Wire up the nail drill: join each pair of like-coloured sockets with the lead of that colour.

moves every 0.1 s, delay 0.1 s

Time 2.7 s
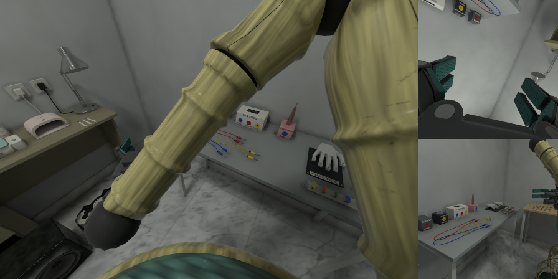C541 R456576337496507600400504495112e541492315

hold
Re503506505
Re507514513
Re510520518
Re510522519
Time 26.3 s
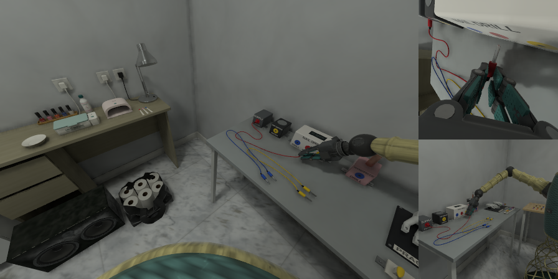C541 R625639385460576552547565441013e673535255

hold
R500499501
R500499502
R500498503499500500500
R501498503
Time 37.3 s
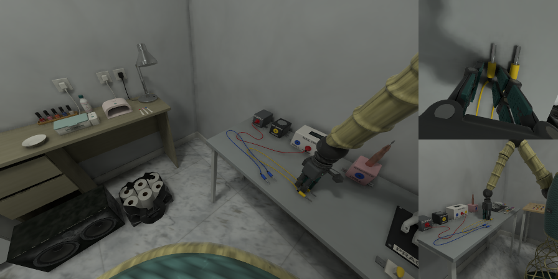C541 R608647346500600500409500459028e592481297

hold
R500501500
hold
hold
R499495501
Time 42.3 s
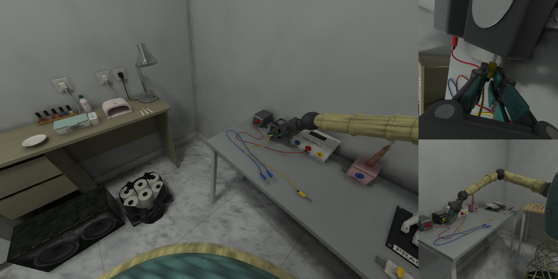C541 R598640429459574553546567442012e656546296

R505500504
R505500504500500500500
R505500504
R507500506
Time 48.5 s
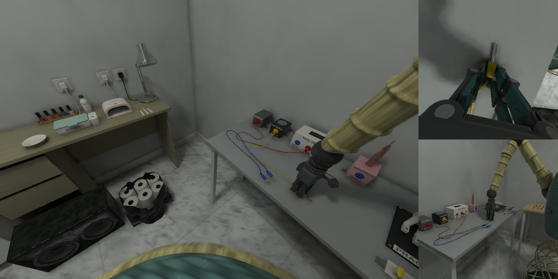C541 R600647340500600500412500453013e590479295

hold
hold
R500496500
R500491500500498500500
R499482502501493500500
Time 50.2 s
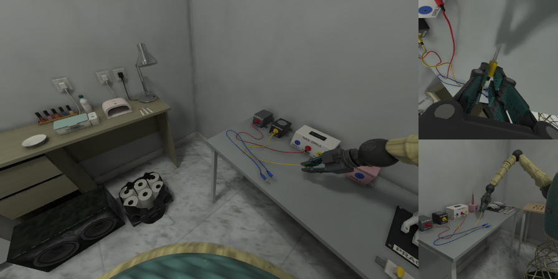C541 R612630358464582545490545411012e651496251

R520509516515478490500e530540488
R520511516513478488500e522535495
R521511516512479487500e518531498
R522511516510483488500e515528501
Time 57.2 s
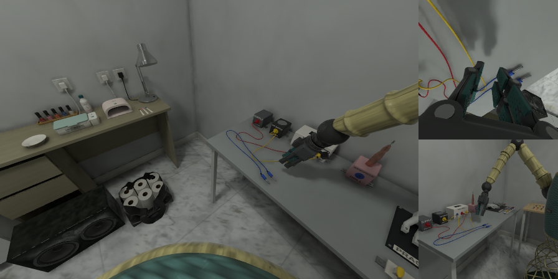C541 R588630367480595525429504430028e604477284

R476507500487523497500
R476509500487522495500
R477511500488520494500
R481512501490515494500
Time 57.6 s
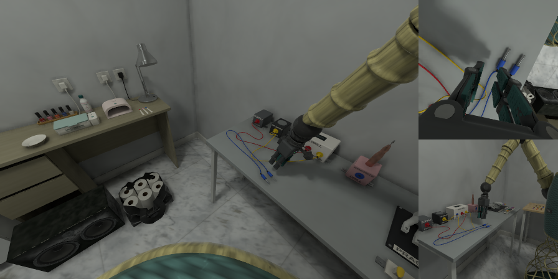C541 R579633367490599512411497454028e578475295

R487512500492509494500
R494510500495504496500
R497506500498501498500
hold
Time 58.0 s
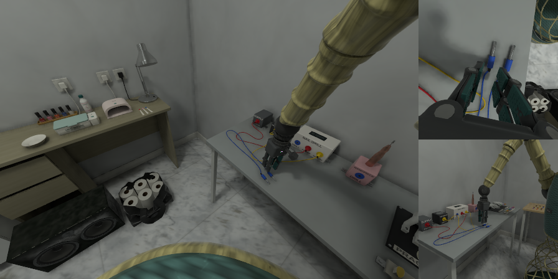C541 R573638367500600501405500470028e555480304

hold
R500500500
hold
R500502500
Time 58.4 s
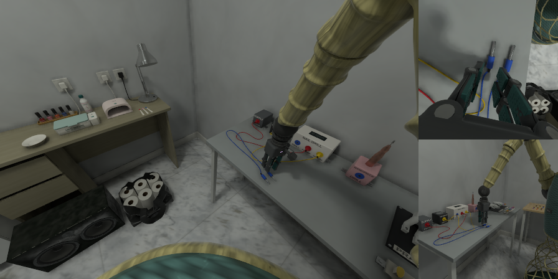C541 R573639367500600500405500469028e555480304

R501507499499501500500
R503513498499502500500
R503515498500503501500e509508509
R502514498e510507508
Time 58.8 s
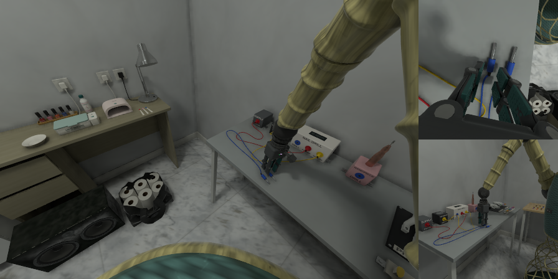C541 R574644366500600500404500472028e557483307

R501511498500501500500e505506506
R500508499
R500504500
R500502500500500500472
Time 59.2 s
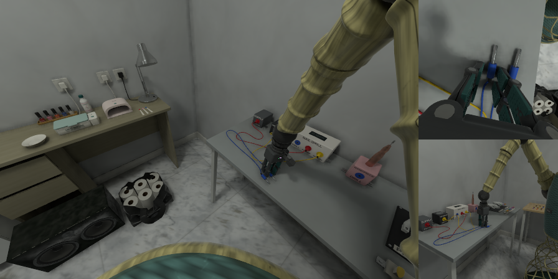C541 R574647366500600499404499473028e558485309

hold
hold
hold
hold
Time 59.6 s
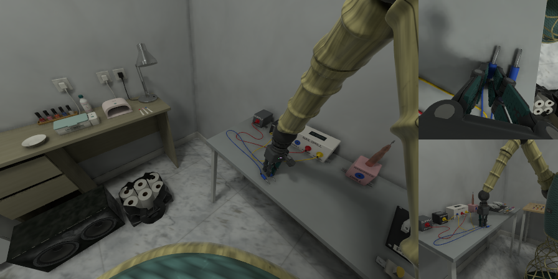C541 R574647366500600500404500473012e558485309

hold
R500497500
R500492501500498500500
R500484503501493500500
R501477505501488501500
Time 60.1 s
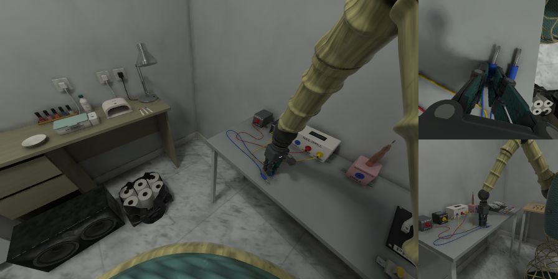C541 R574644367500600500405500468012e558483307

R504475508504482503500
R508478512507476504500
R511482514510473505500
R512485515513472506500e572498477
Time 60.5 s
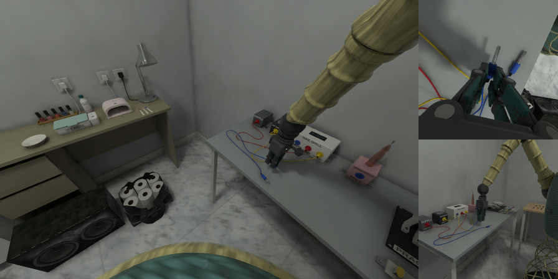C541 R577634371493599509421500438012e575478299

R513489515515472505500e576504477
R515492514515472504500e575511477
R516495513516473502500e573517478
R517497513517474501500
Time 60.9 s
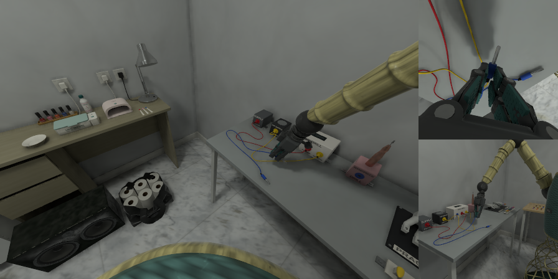C541 R584630378480595525453514413012e607482289

R518499512518474500500
R519502512519474499500
R520503512518475497500
R520505512516475495500
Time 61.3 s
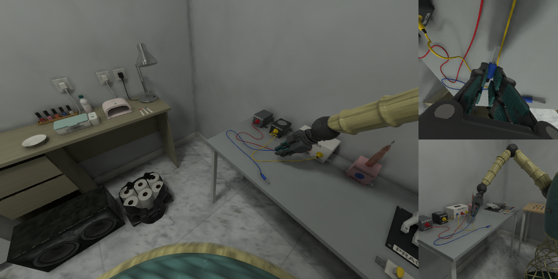C541 R592631383469586540490539408012e636496279

R520507513513476492500
R521509513511476489500
R522510513510477488500e527532494
R523510513509478488500
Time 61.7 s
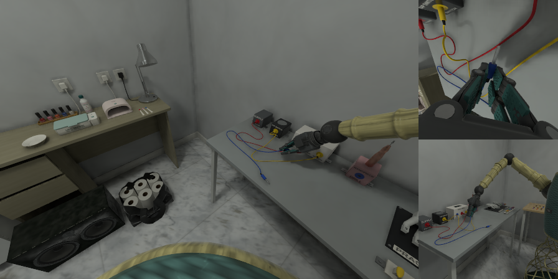C541 R602635389466584543530553421012e652511275

R524510514508482490500
R522509515506487493500
R518507513503493496500
R515505511501497498500
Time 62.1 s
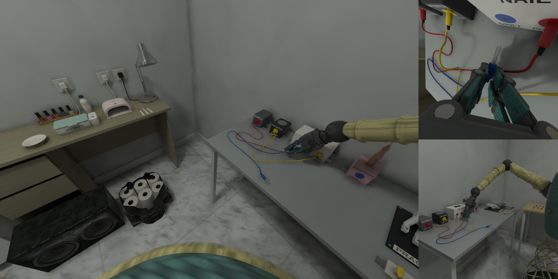C541 R612639395466584543551555434012e659523275

R509503508
R505502505
R502500502
hold
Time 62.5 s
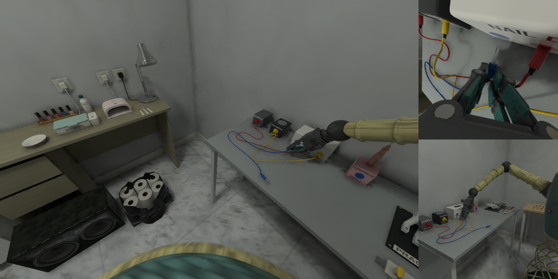C541 R615640397467584543552554434012e660525276

hold
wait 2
R500499502
R501498504
R501498504501499501500
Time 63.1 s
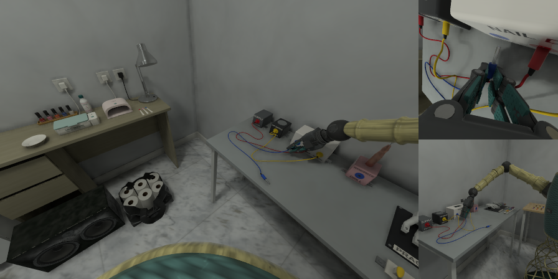C541 R615640398467584543552554434012e660526276

R502499504
R503500503
R503500503
R503499503
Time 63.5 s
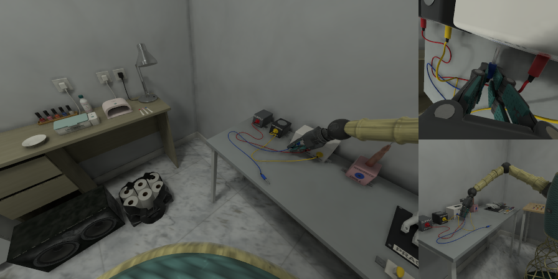C541 R616639400465583544552556435012e661528276

R503499504
R504500504
R504500504
R504499503
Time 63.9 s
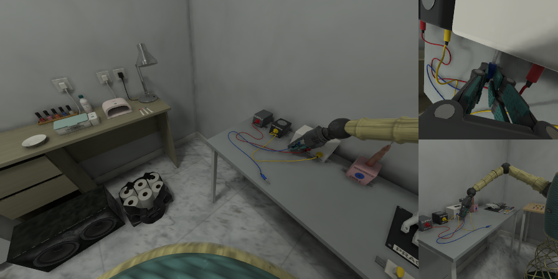C541 R618640401465583543552555435012e661529276

R504499503
R504499504
R504499504
R504499504
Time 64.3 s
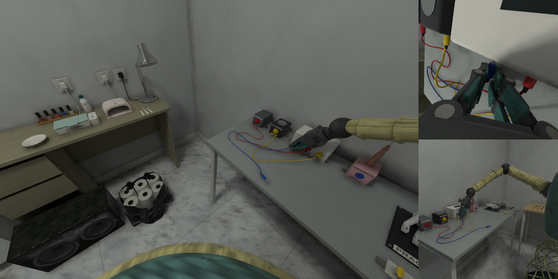C541 R620640403465583543552555435012e662530277

R504499504
R505499504
R505499505
R506499506
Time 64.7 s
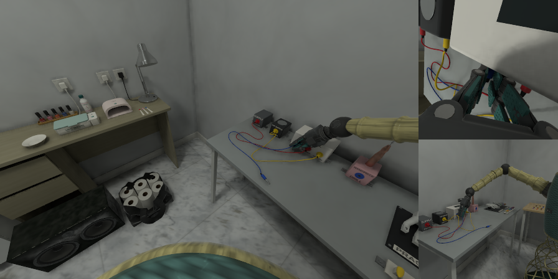C541 R621640404465583543552555435012e662531277

R507499506
R506499506
R506499505e502504500
R505499504e502504500
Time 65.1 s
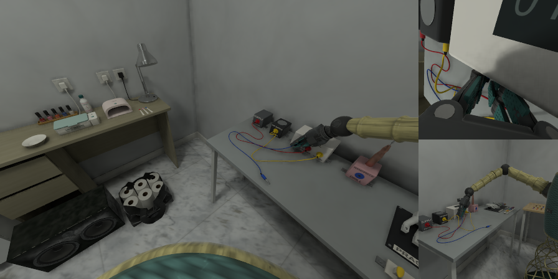C541 R623640405465583543552555435012e662533278

Re501502500
R503499503
R501499502
R500499500
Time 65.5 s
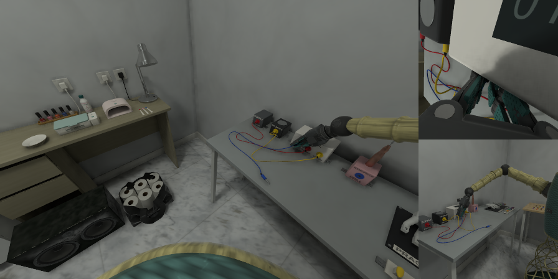C541 R623640405465583543552555435012e662533278

R498499499
hold
hold
R499498499500500500516
